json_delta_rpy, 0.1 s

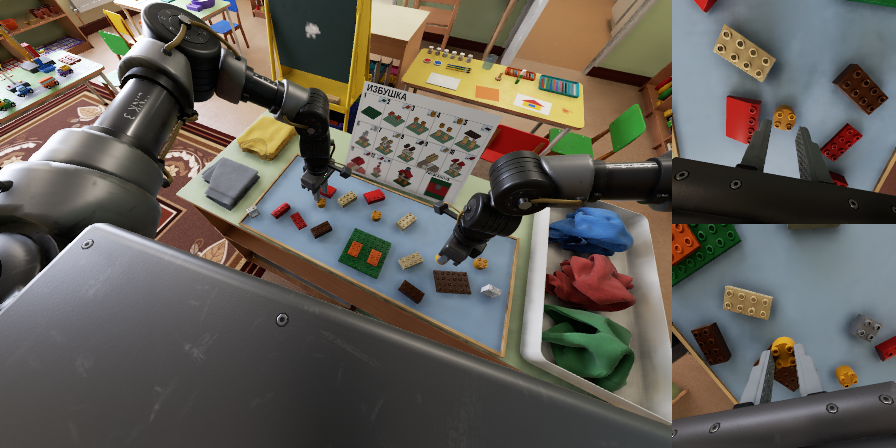R 436 -183 96, 0 0 -100, 93 -38 0, 25. L 537 218 73, 0 0 -100, -97 24 0, 30. Base. Camera 128 21 666, 47 16 -87, 33 -95 0

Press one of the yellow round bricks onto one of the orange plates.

{"right": {"position": {"x": -4.1, "y": 26.0, "z": -2.0}, "rotation": {"roll": 0.0, "pitch": 0.0, "yaw": 2.2}, "grip": 0.00}}
